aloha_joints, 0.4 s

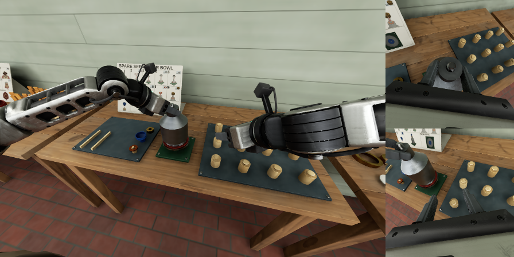R joints 124 33 -121 132 -133 45 88, 430 -17 191, 61 45 -65, 59 -81 0, 57. L joints 67 64 -59 119 -111 58 22, 508 190 198, 64 -40 -66, -54 -84 -1, 48. Torso joints 420. Camera 124 20 444, 75 18 -63, 23 -97 0
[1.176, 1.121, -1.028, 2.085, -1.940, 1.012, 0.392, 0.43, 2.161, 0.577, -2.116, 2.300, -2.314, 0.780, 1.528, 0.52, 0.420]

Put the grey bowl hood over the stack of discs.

[1.129, 1.129, -1.044, 2.091, -1.984, 0.966, 0.400, 0.34, 2.162, 0.577, -2.116, 2.300, -2.314, 0.780, 1.528, 0.52, 0.420]
